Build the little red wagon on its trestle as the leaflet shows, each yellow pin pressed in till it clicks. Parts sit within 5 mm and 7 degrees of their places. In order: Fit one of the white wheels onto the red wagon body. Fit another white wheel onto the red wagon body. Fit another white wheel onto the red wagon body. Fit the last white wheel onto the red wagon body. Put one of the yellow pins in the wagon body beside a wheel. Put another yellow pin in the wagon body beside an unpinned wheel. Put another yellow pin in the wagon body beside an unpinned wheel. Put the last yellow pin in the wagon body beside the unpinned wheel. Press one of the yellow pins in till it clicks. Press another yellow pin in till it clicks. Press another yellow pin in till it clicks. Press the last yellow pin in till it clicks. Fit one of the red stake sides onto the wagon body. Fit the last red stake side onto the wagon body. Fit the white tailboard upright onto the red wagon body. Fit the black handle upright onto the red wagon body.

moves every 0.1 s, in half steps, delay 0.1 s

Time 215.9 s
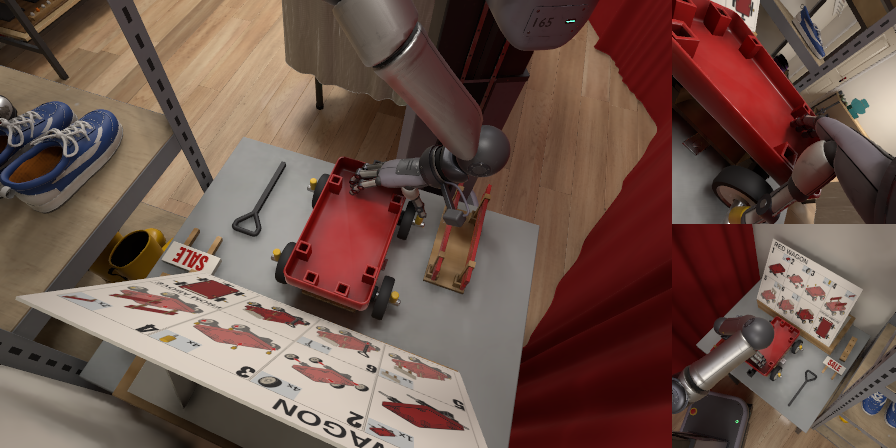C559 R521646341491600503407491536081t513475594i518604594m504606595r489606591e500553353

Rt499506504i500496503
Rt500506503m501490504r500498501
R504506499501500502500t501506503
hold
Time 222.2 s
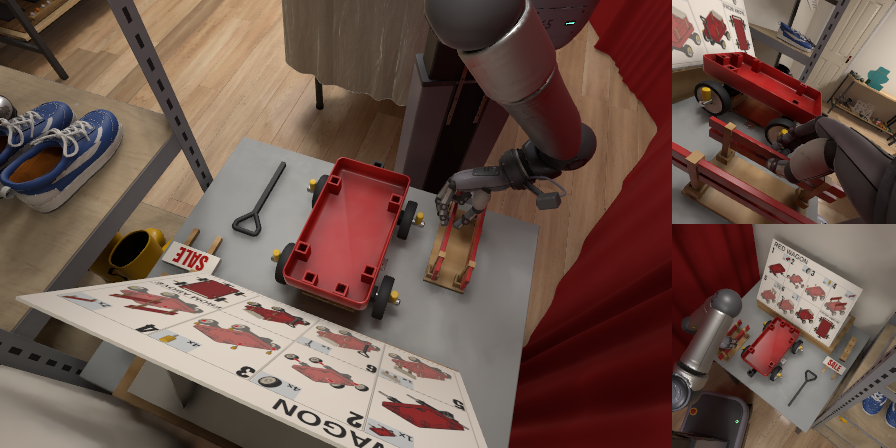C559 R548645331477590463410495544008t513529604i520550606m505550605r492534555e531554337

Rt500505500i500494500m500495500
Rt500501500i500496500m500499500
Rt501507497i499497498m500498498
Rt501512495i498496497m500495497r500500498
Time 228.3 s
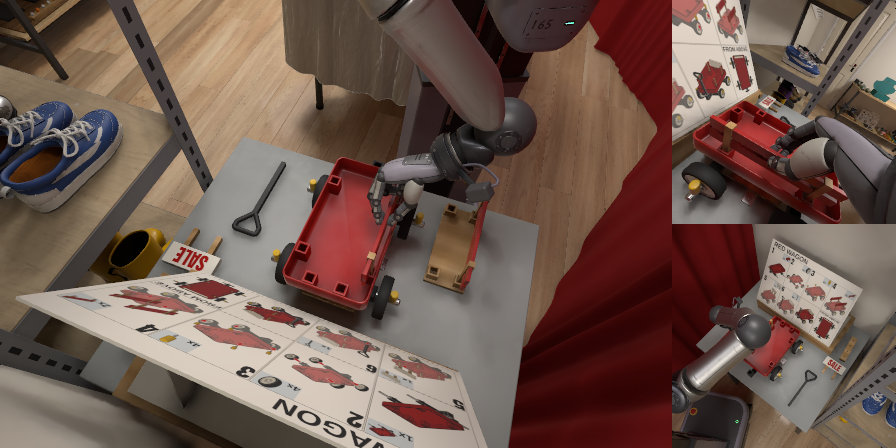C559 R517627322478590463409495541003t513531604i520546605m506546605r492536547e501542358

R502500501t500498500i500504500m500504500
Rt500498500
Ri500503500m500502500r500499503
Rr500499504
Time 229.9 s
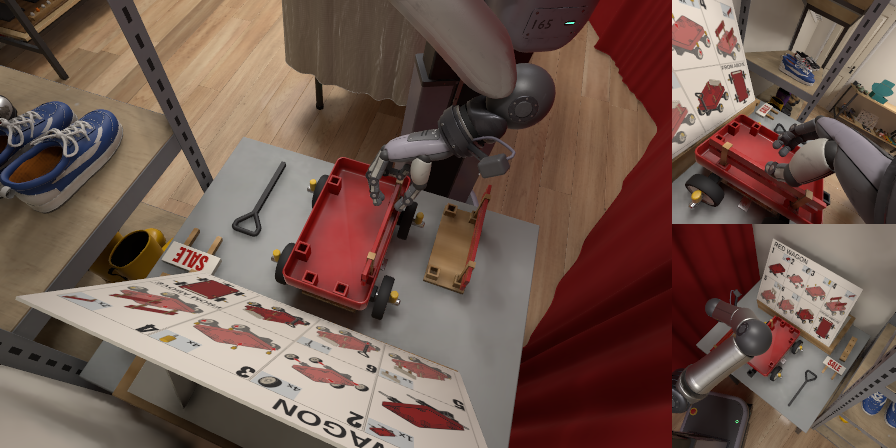C559 R517615322479591463409495541017t512525604i520554605m505554605r492534555e499538364

hold
B496502500
B485507500
B471513499
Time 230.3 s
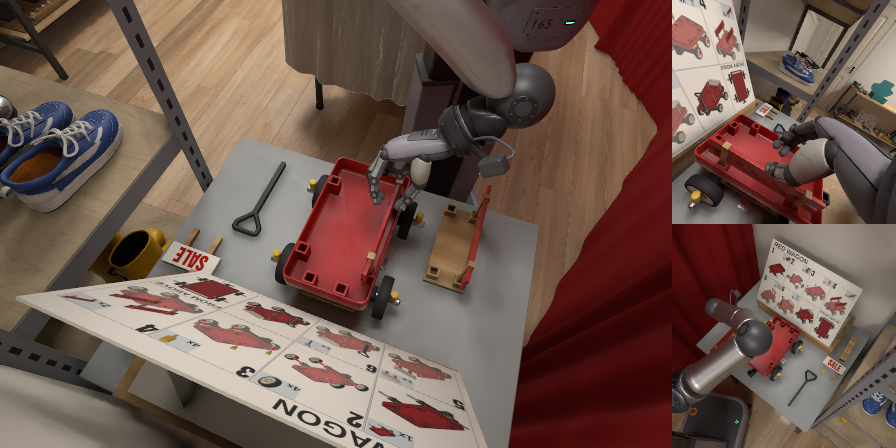C559 R517616322479591464409495541017t512525604i520554605m505554605r492534555e499538365

R506492510500500500500 B463517499
R505492512 B464516499
B475511500
B490504500
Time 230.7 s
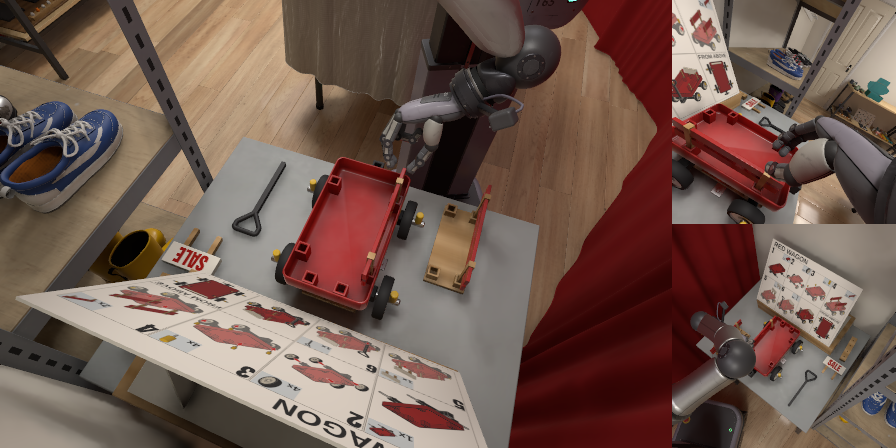C559 R524614339478591464409495541017t512525604i520554605m505554605r492534555e504538379

hold
hold
hold
hold
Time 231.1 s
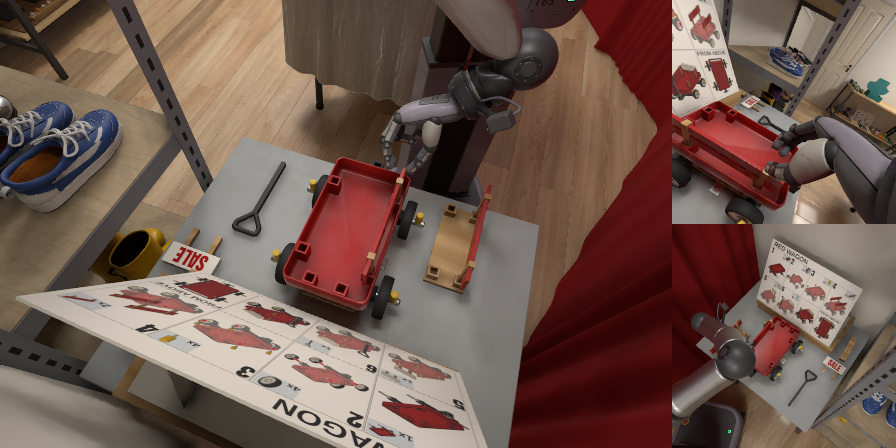C559 R523616338479591464409495541017t512525604i520554605m505554605r492534555e505538382

hold
hold
hold
R511502497t500494500i500505500m500506500
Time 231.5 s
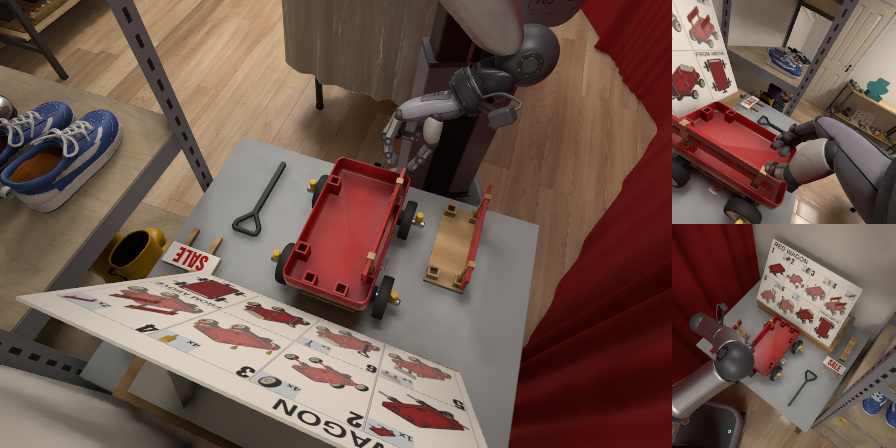C559 R523615339479591464409495541017t512525604i520554605m505554605r492534555e505538382

R527506493t500493500i500506500m500507500
R550514485i500505500
R570524478499502502500
R589536473
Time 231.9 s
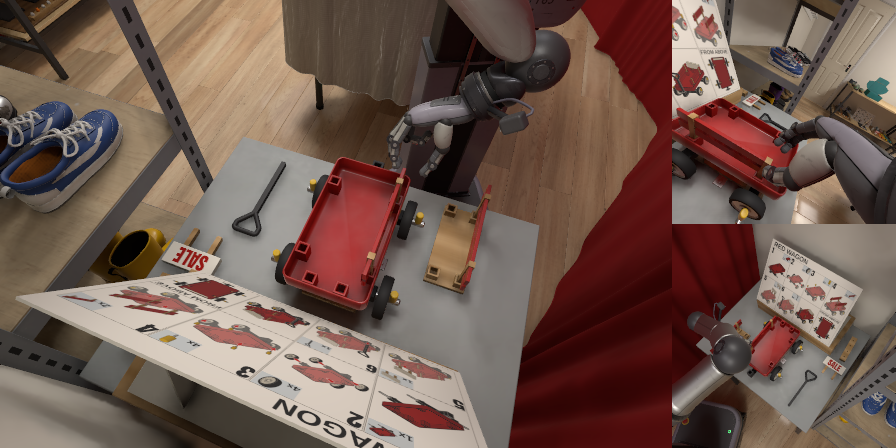C559 R528617337478591464409495541029t512518604i520560605m506560605r492534555e508538378

R597546471
R602554470
R600556470498502499500
R595556473
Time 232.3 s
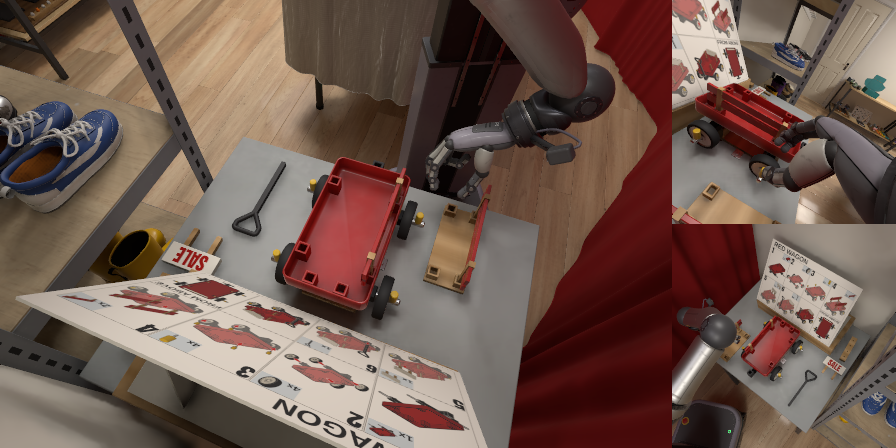C559 R544624332477591464410494542030t512518604i520560605m506561605r492534555e523541365

R586550476
R567540482
R549526489
R527514493
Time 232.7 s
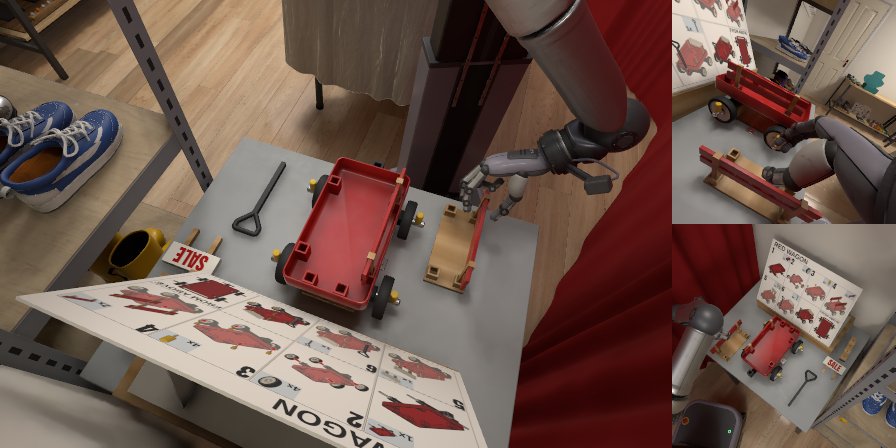C559 R557633328477590464410494543030t512518604i520560605m506561605r492534555e537548357

hold
R504500501
hold
hold
R500506500t500506500i500495500m500495500
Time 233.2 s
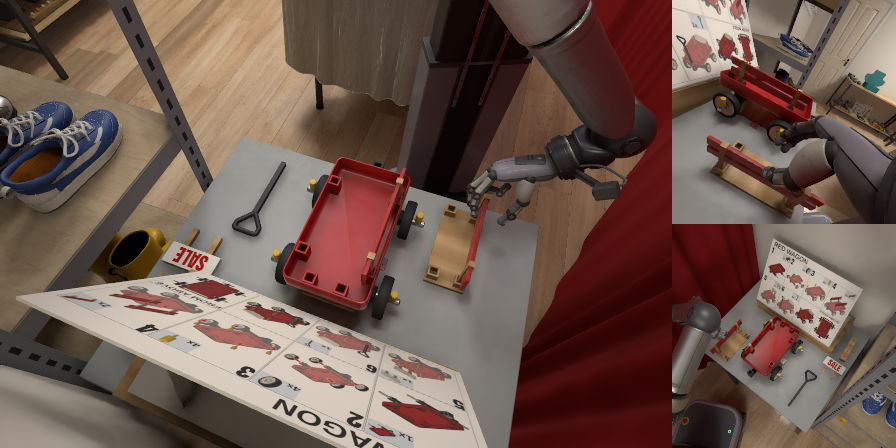C559 R559634327477590464410494543030t512518604i520560605m506561605r492534555e540549355

R501518498
R501532496i500494500m500494500
R501542496t501500500i500499500m500499500
R501544498t501504499i499497499m500497499
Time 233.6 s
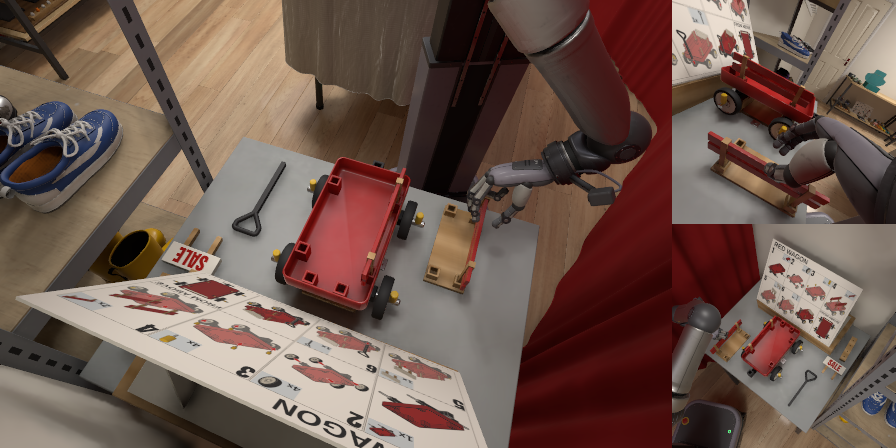C559 R559638327477590464410494543019t512523604i520555606m505555606r492534555e541551355

R502540501t500502500i500498500m500498500
R502530501t500503499m500498499
R502522501t500507498i500496499m500496498r500500498
Rt500501500i500499500m500499500r500500501
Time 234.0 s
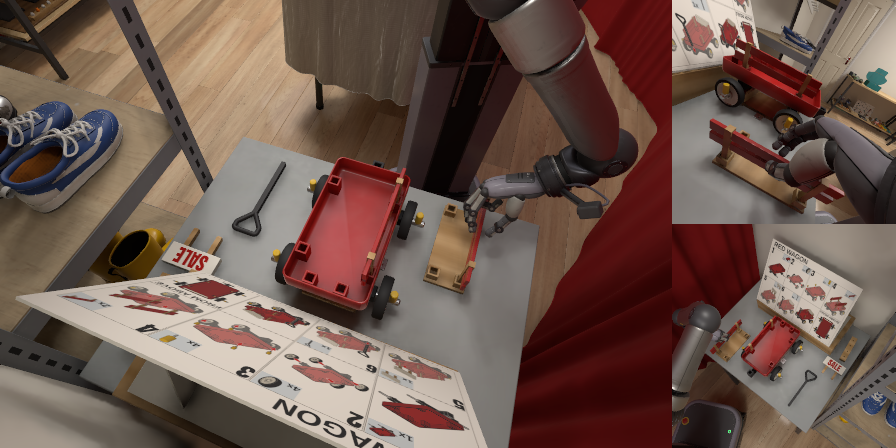C559 R559644326477590464410494543014t513526604i520553605m505553605r492534555e543556353

Rt500504499i499497499m500498500r500500499
R501500502t501508498i499496499m499496499r500500498
Rt500500501i500497500m500497500r500500501
Rt499499502i501498501m500497501
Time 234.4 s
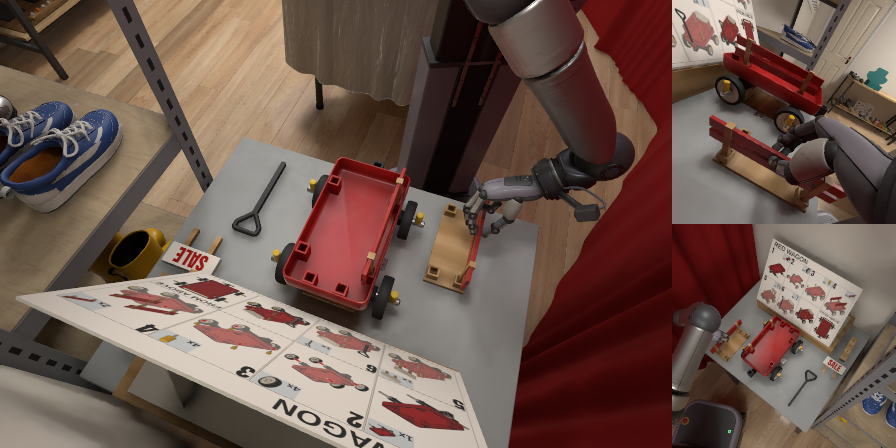C559 R559645327477590464410495543004t514532602i519549604m505549604r492534554e543557353

Rt499497501i500502501m500501501r500500501
Rt500506498i499497499m500497499r500500498
Rt501513495i499493497m500494497
Rm500493497r500500497
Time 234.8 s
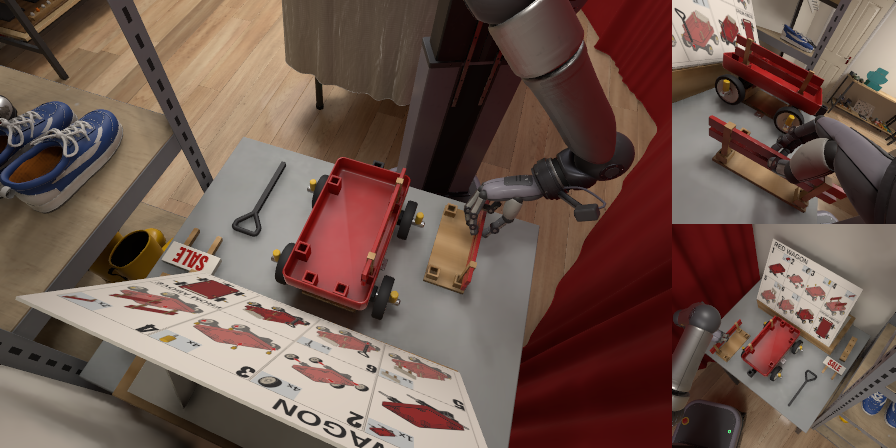C559 R559645327477590464410494543003t513532603i519547605m505548605r492534554e543557353

hold
Rr500500498
Rr500500498
Rr500500498
Rr500500498
hold
Rr500501498
R502496501
R502492501
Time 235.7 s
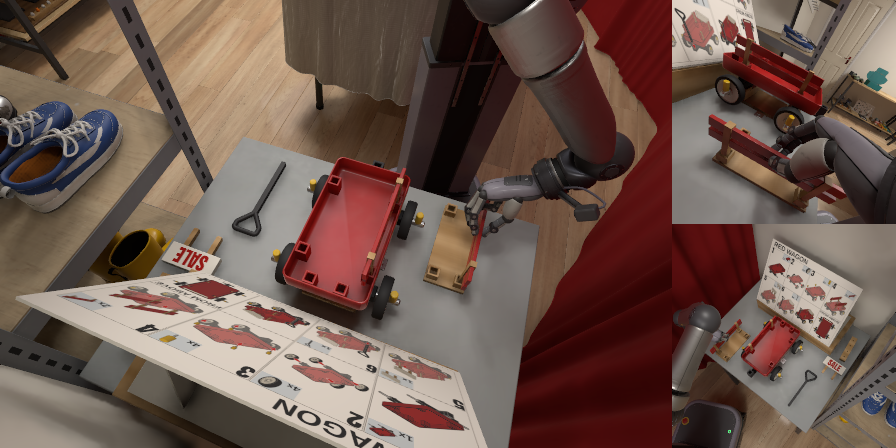C559 R559645327477590464410494543002t513532603i520546604m506547604r492534549e543557353

R502482501
R501472502t502511497r500501499
R501464502
R501458502
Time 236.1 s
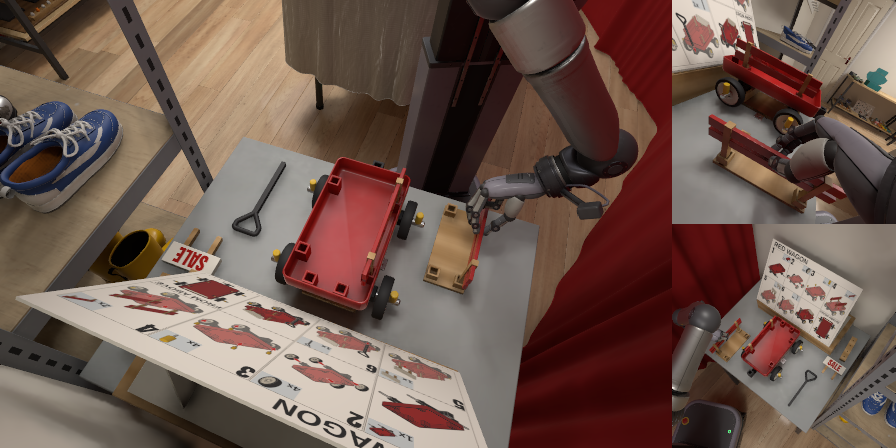C559 R559643326477590464410494543002t513532603i520546604m506547604r492535548e543555353

R499456502
R499454502
R489450503
R474442503
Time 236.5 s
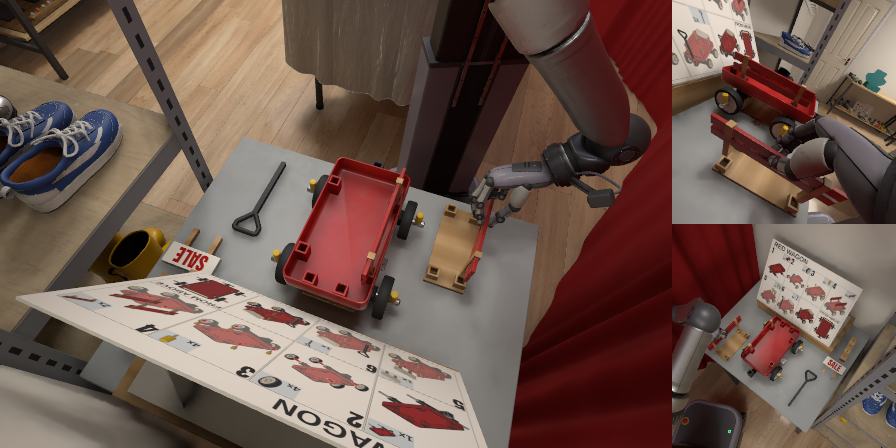C559 R559636327477590464410495543002t513533604i520547604m506547604r492536547e541551355

R451434505e441460531
R427424509
R410418510
R402414510
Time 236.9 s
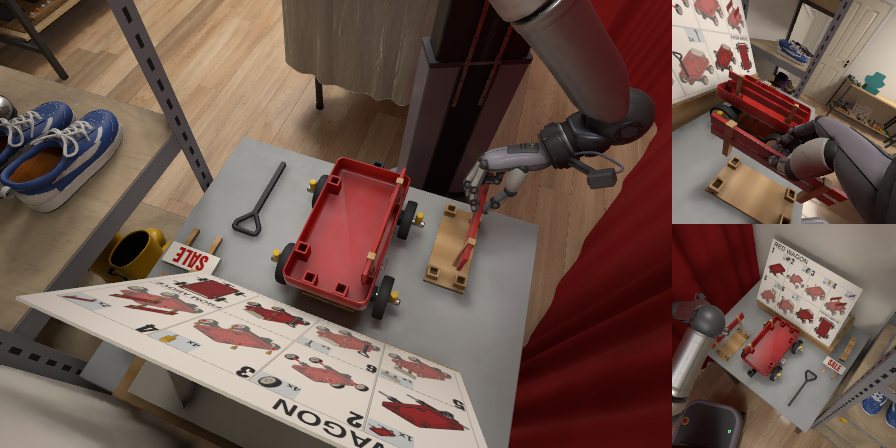C559 R552626327477590464410495543002t513533604i520547604m506547604r492536547e532544360

R401414512
R401416512
R397426511500502500500e424466587
R391442511e428476586
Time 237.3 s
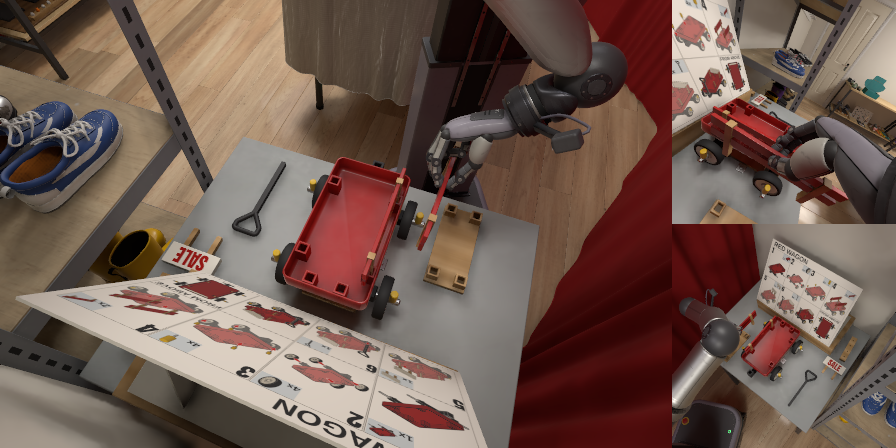C559 R535611329478590464410495543002t513533604i520547604m506547604r492536547e516536372

R387468512
R383498511500500500500
R383524511
R383542511
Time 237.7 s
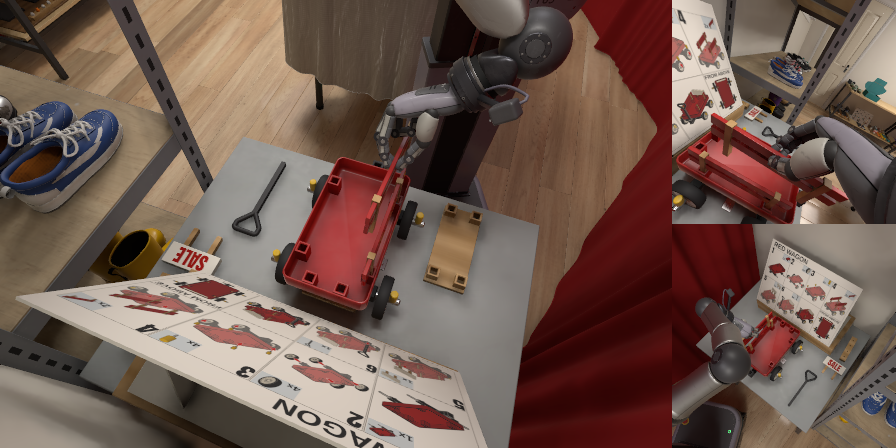C559 R516605330478591464410496543002t513533604i520547604m506547604r492536547e504535386

R393550512
R410552510500500500500e451558542
R436546507e463552529
R462536504
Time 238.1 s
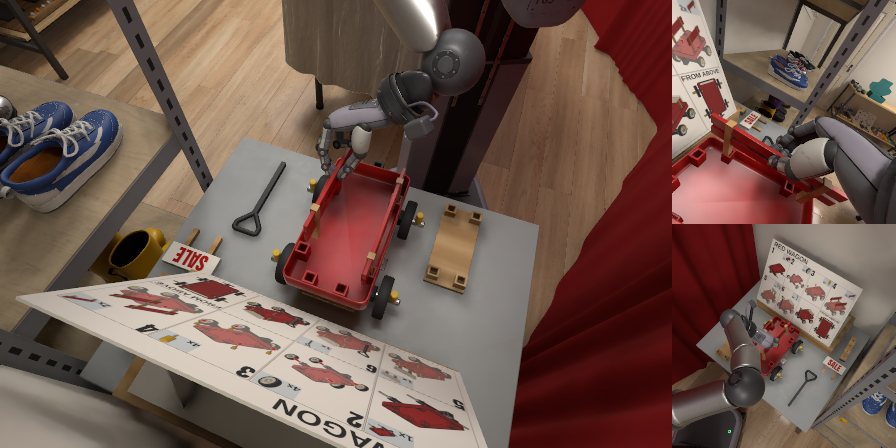C559 R497613332479591464410496543002t513533604i520547604m506547604r492536547e494543395

R481522501
R496510501
hold
hold
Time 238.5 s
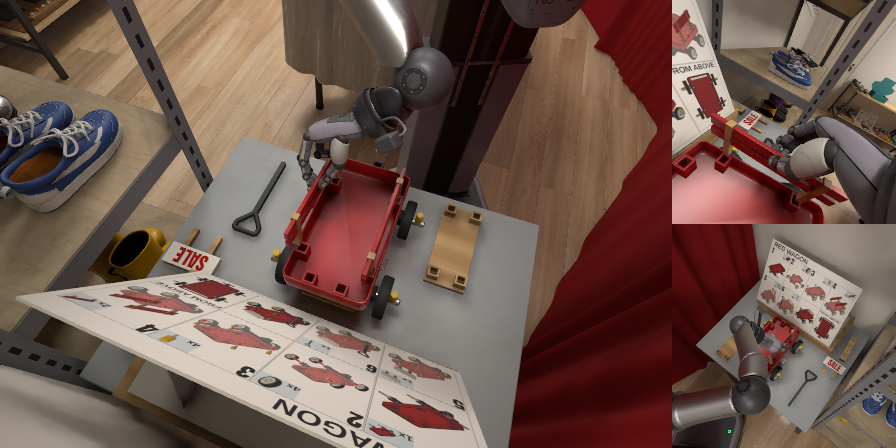C559 R492618332479591464410496543002t513533604i520547604m506547604r492536547e491547397

hold
hold
R502500501501498498500
R500502500499492496500
R500506500499490496500
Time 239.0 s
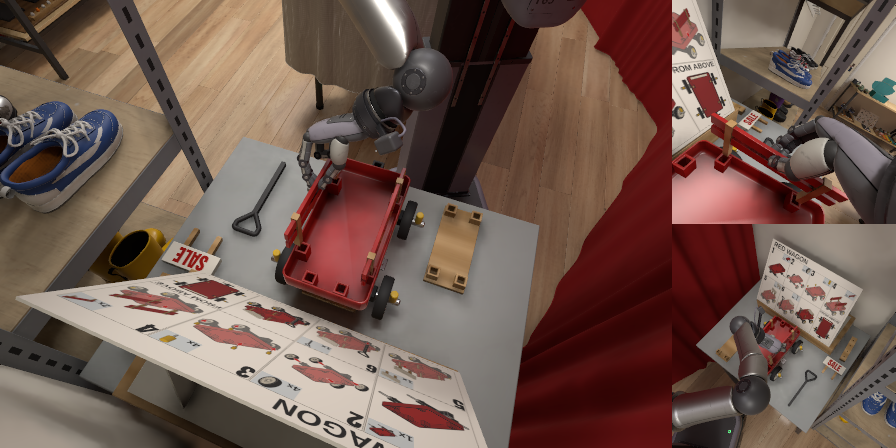C559 R492618332479591464410496543002t513533604i520547604m506547604r492536547e491548397

R502508501499492496500
R502512501499496498500
R502512501
R502512501t501512495i499496499r500501500
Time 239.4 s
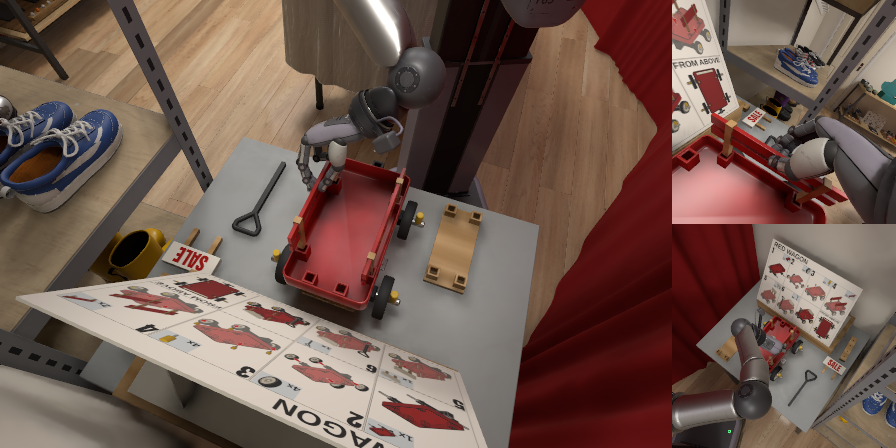C559 R492620332483591462408499539002t513533604i520547604m506547604r492536547e489549399

R502512501
R502512501
R502512501
R502512501t501510496i498494498
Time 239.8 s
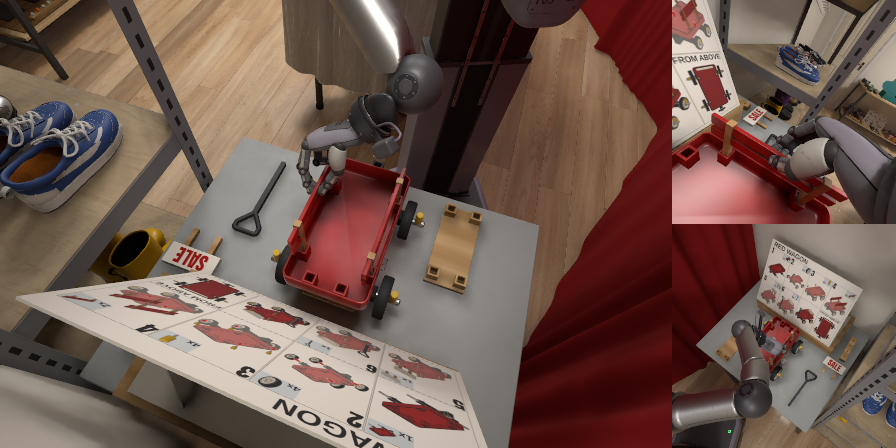C559 R492622332483591462408499539001t513533603i520547605m506547605r492536547e489550398

R502512501
R502512501
R502512501
R502512501
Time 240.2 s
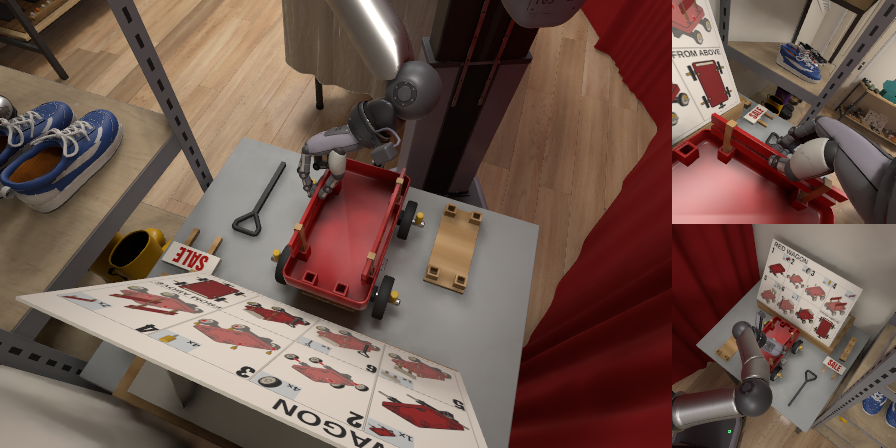C559 R492624332483591462408499539002t513533603i519547605m506547605r492537547e489550397

R502512501
R502510501
R502510501
hold
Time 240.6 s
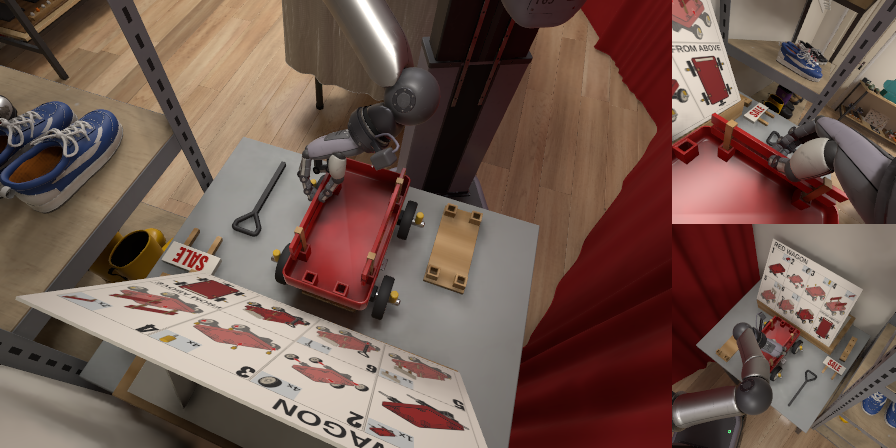C559 R492627332483591462408499539002t513533603i519547605m506547605r492537547e490551396

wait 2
R502502501t501508497i500496499m499496499
Rt500503499i500499499m500499499
Rt500499500i500501500m500501500
Rt500498500i499502500m500502500
Rt500498500m500502500
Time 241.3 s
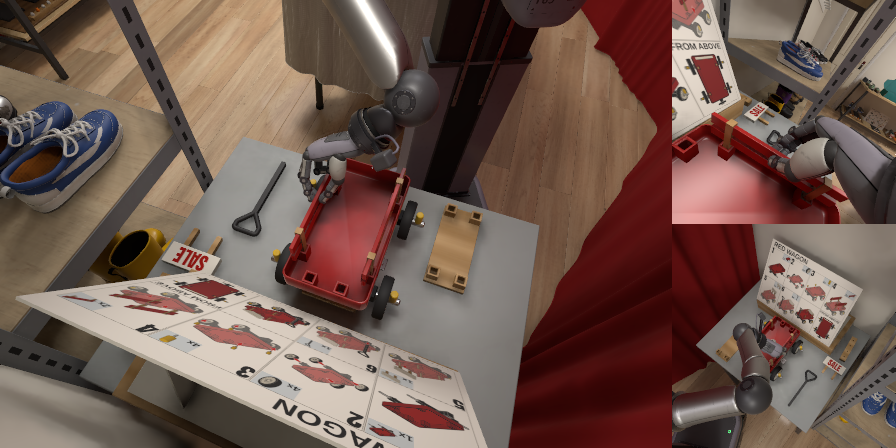C559 R492627332483591462408499539003t513532604i519548605m506548605r492537547e490551396

Ri500501500
hold
Rt500498500i501501500m500501500r500498504
Ri501502500r500498505
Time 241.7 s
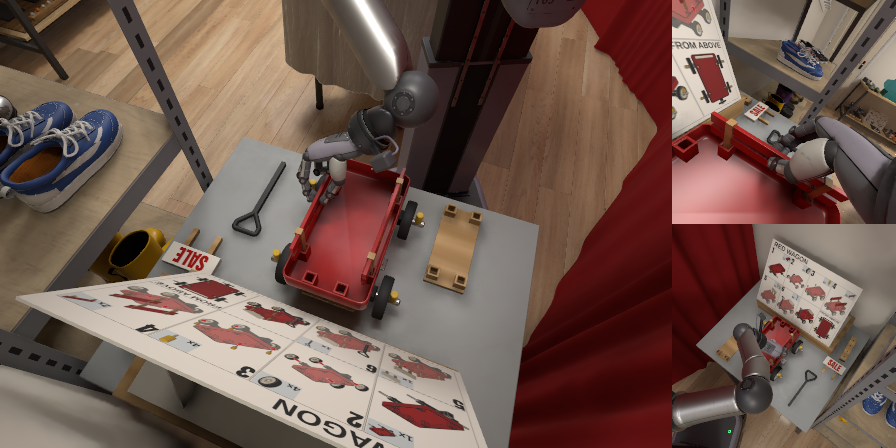C559 R492628332483591462408499539007t513530604i519550605m506550605r492537547e490551396

Rt499498500r500498506
Rt499498501r500499504
Rm500501500r500500503
Rr500500502
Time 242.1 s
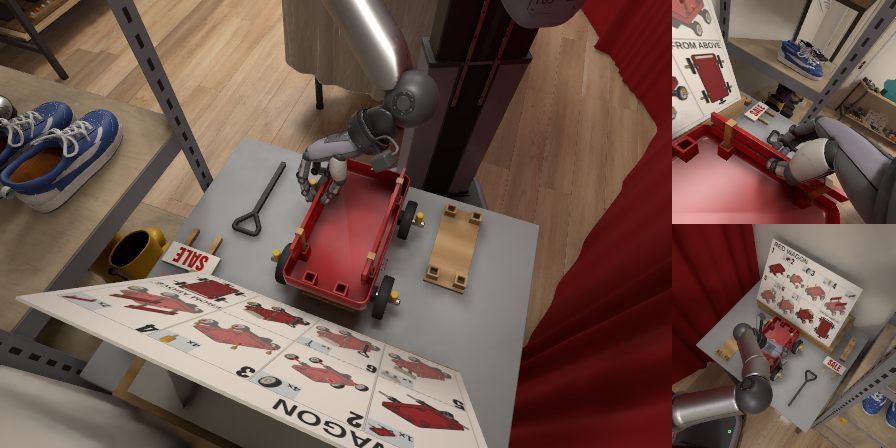C559 R492628332483591462408499539011t513528604i520551605m506551605r492534553e490551396

R502494501t500497500i500503500m500503500
R502488501
R500476500i500502500
R498464499
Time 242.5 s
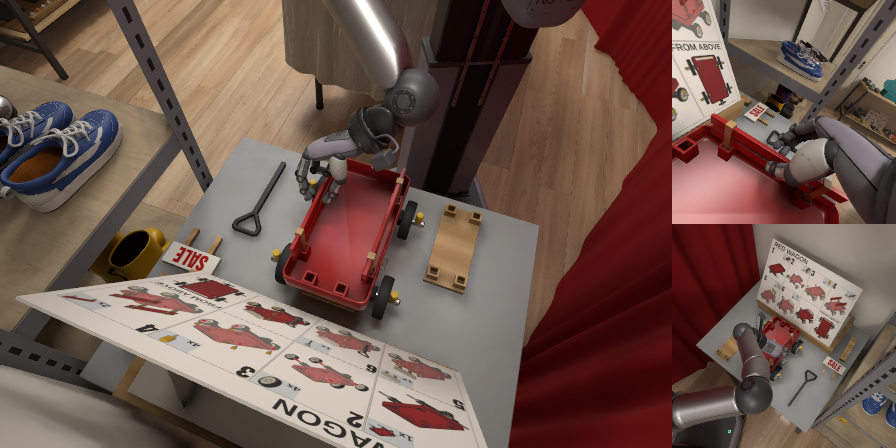C559 R492627332483591462408499539016t512525604i520554605m506553605r492534555e490551396

R482458499505500497500t500492500i500508500m499509500
R456462500509500496500t500484500i500517500m499517500
R426476498516500494500t500477500i500523500m500523500
R401498497521500491500t500478500i500521500m500521500e487518525
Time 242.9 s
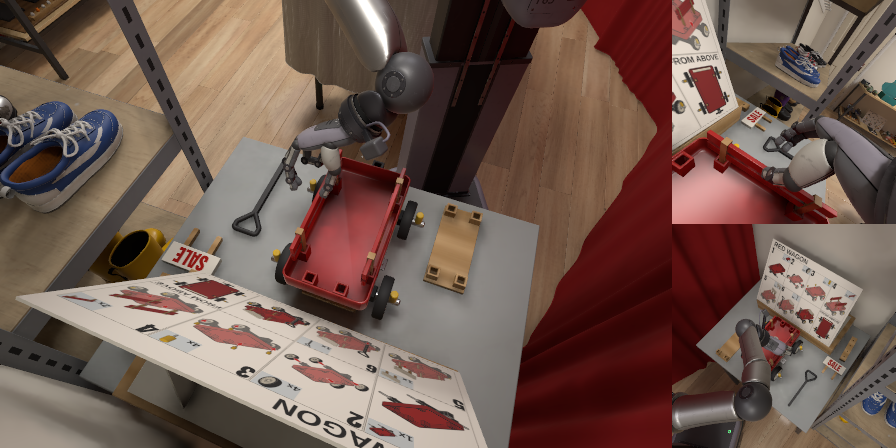C559 R487620332485592465408499539040t512514605i520566605m505566605r492534555e489550400

R389522496524498490500e488528513
R388546498522498489500i500506500
R390564498521498491500m500502500
R394576499521500491500
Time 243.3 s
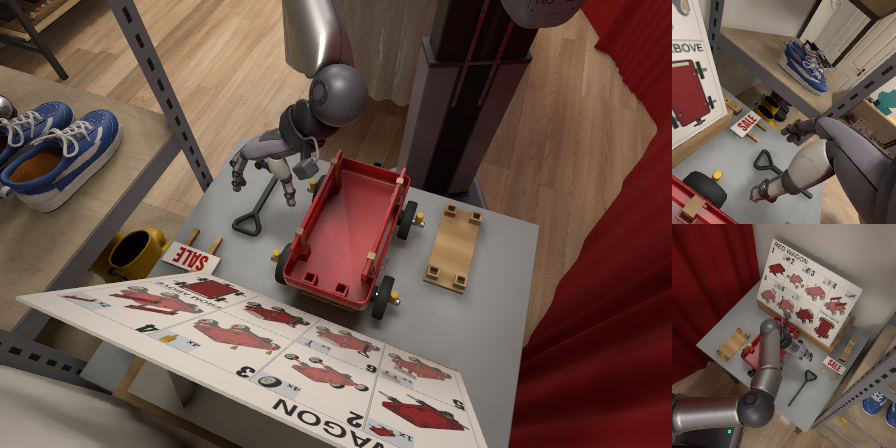C559 R469625331491597477407500538075t512496605i520584606m505583605r492534555e487554402

R397580498521500493500
R397582496521500493500
R399582497519498493500
R404578496519498493500
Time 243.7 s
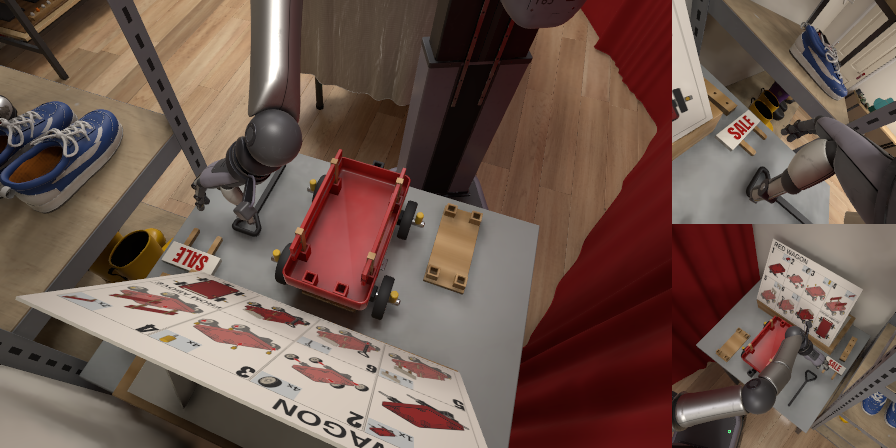C559 R451639332496599490407500538076t512495605i520584606m505583605r492534555e488558394

R418568498514498494500
R438552497512498495500
R463534498
hold
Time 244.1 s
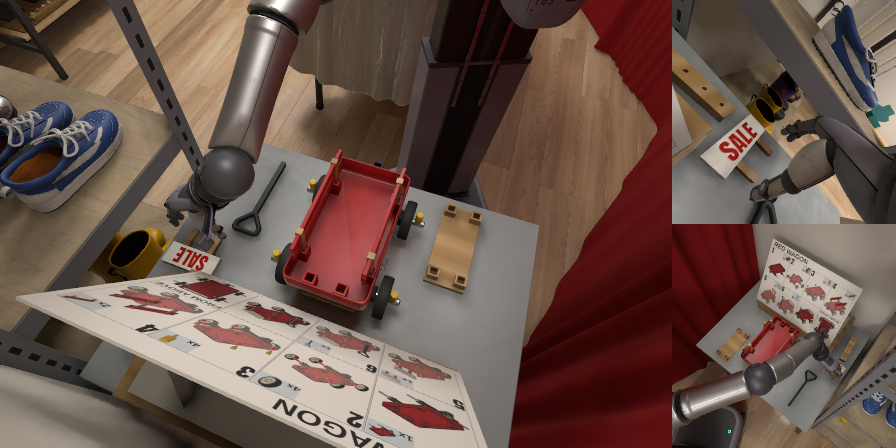C559 R438649331500600499407500537076t512495605i520584606m505583605r492534555e493568382

hold
R500500500500500500500
hold
R502498501
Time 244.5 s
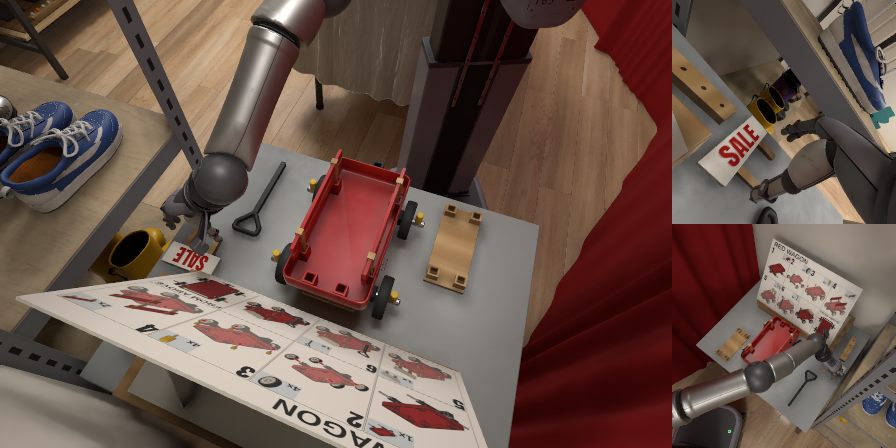C559 R436651331500600500407500537076t512495605i520584606m505583605r492534555e495571379

hold
hold
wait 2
R501506502t500503500i500497500m500497500
R499516502t500504501i500499500m500498500
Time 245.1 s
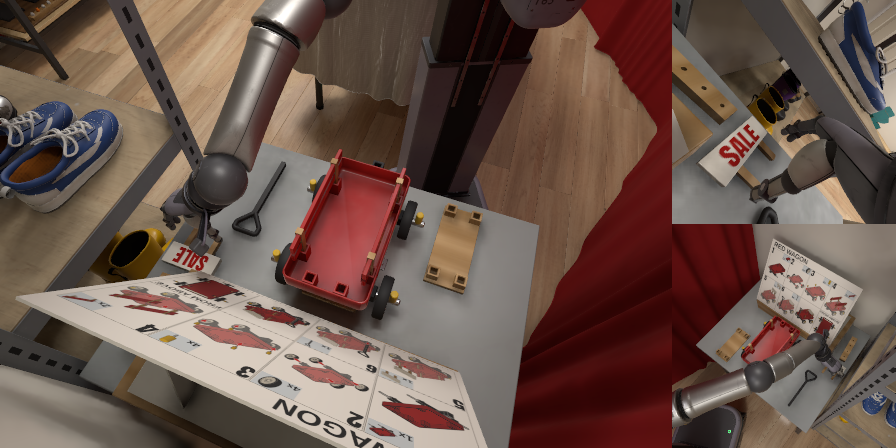C559 R436651331500600500407500537076t512495605i520584606m505583605r492534555e495572379

R499530502t501510501i500496500m500494500r500500498
R499538502t500501500i500501500m500499500r499500500
R501542502499500502500t500507500i500497500m500496500r500500499
R501538502t500496499i500499499m500501500r500500501
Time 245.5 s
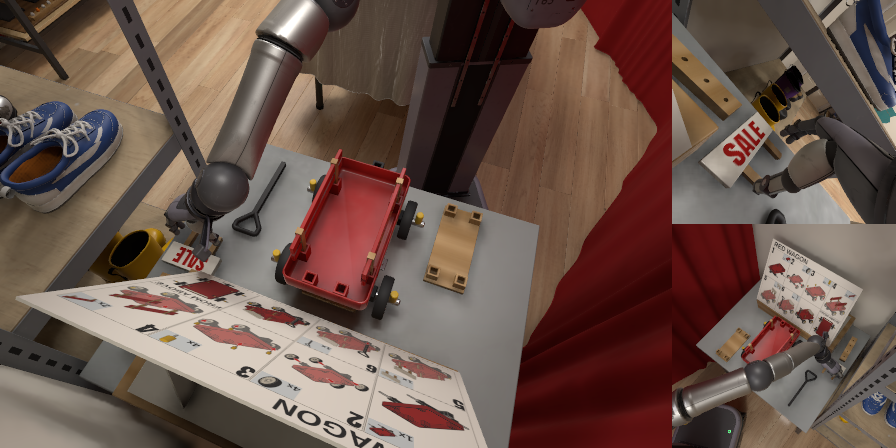C559 R436657331500600500407500537066t513502605i520581606m505579605r491534555e496575378

R501530502
R502520501i500501500
R502512501
hold
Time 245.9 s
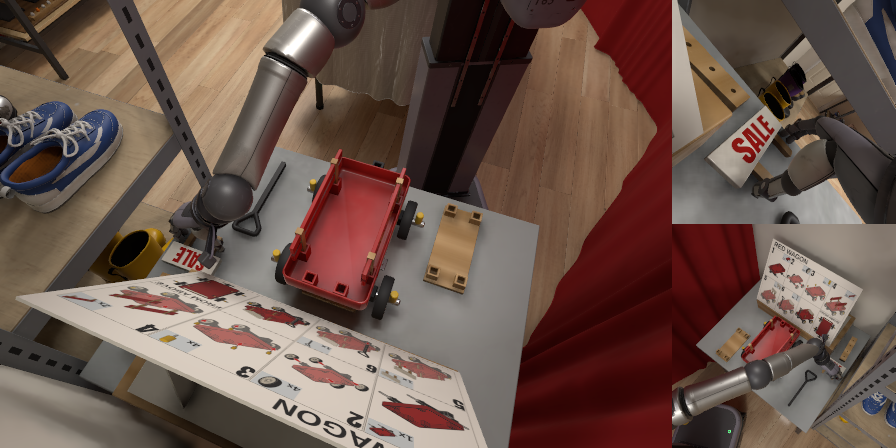C559 R435662331499600500407499537068t513499605i520580605m505580605r492534555e498580376

hold
Rt500504500i500497500m500496500
Rt500510500i500490500m500495500
Rt500505500i500490500m500495500
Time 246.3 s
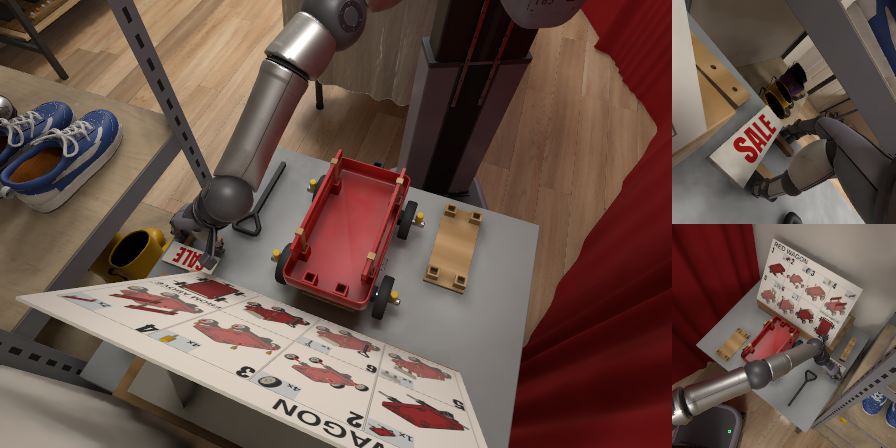C559 R436663331499600500407500537064t513501605i520578606m505578605r492534555e499581376

Rt500504500i500496500m500495500
Rt500499500i500502500m500495500
Rt500504500i500499500m500499500
Rt500513500i499494500m500496500r500500498
Rt501521499i499490500m500492499
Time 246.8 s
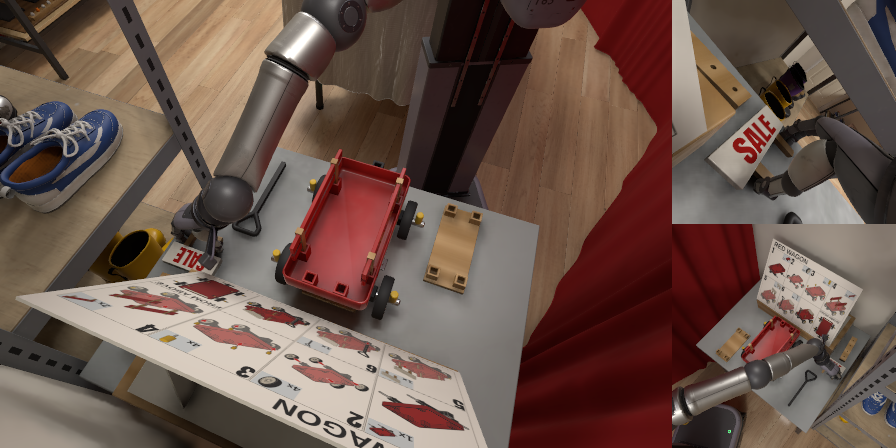C559 R436663331499600500407500537058t513503604i520574606m505573605r492534555e499581376

Rt501522498i499490499m500490498r500500497
Ri499489499m500489498
Rr500500498
Rr500500498
Rm500490499r500500498
hold
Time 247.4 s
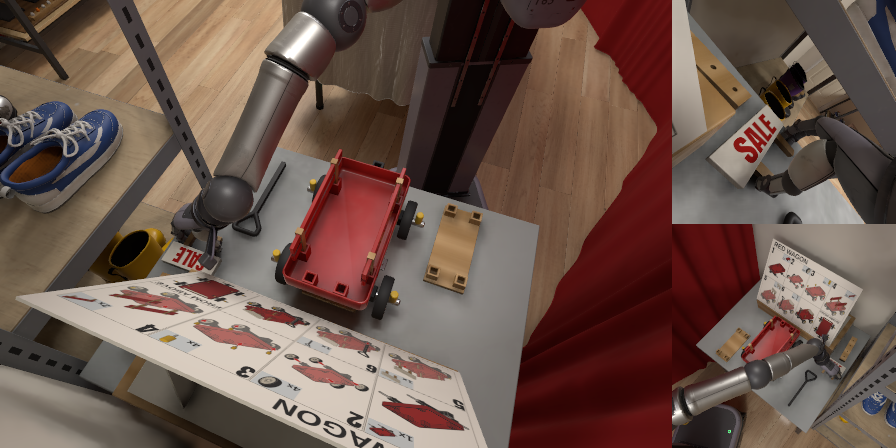C559 R436663331499600500407500537055t513506605i520573605m505573605r492534550e499581376

Rr500501498
R503494503
R504490501
R504480501r500501498
R504468501
R504450501
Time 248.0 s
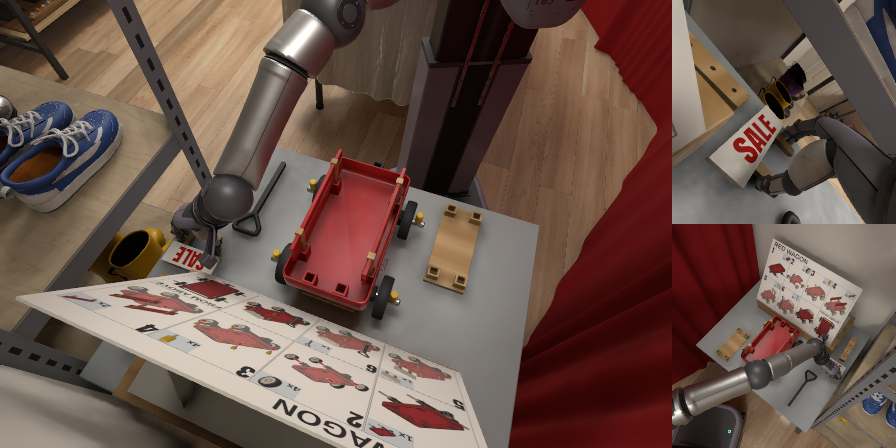C559 R436662331499600500407500537055t513506605i520573605m505573605r492535548e498580376

R504434501
R508422500
R513412499500496500500
R527408493500488500500
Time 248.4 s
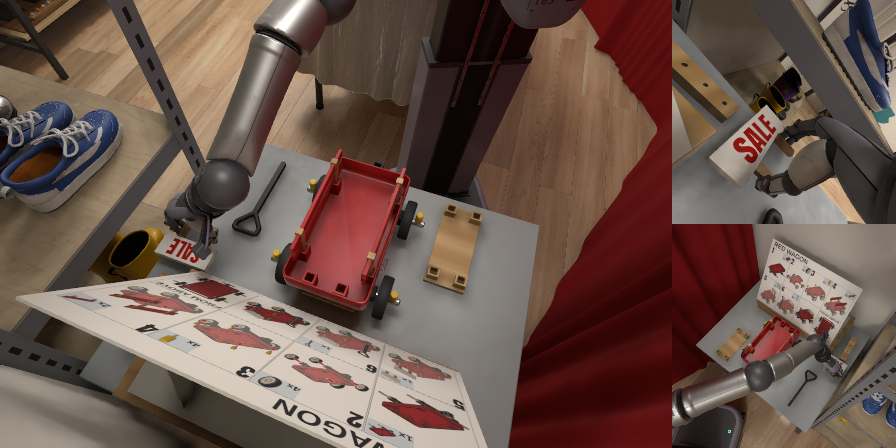C559 R436652331499600500407500537055t513506605i520573605m505573605r492536547e495572379

R546408486500478500500
R567412477502468501500
R583414471502460501500
R590416467500456500500
